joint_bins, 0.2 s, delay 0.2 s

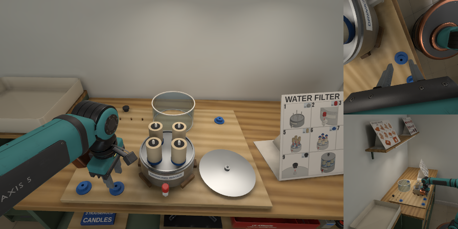R joints 33 -16 118 0 78 -97, 418 -231 84, -1 -1 -100, -90 44 0, 42. Camera 65 -326 573, 77 -19 -61, -23 -97 1

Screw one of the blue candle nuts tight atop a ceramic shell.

128 128 128 128 128 128 97
